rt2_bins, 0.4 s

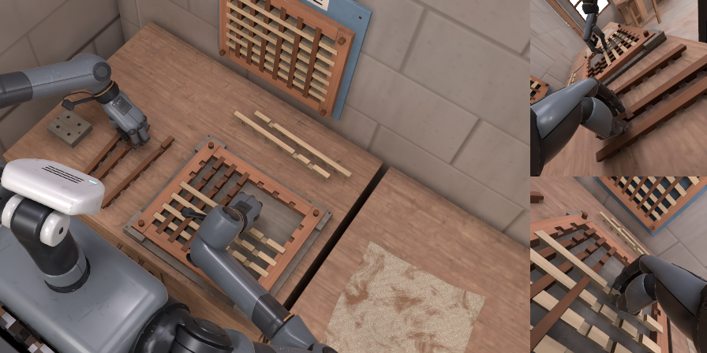R 450 -40 911, 2 0 -100, 99 11 2, 7, tips 16 36 122, 25 60 124, 6 59 124, -14 43 57. L 468 324 893, 1 -6 -100, -6 100 -6, 15, tips 16 -31 123, 25 -62 125, 6 -63 124, -13 -41 66. Base. Camera -75 -387 2264, 43 24 -87, 59 -80 7

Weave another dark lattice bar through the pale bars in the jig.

0 126 127 127 129 122 129 255 128 128 128 128 128 128 128 128 128 128 128 128 128 128 128 128 128 128 215 128 128 128 128 128 128 128 128 128 128 128 128 128 128 128
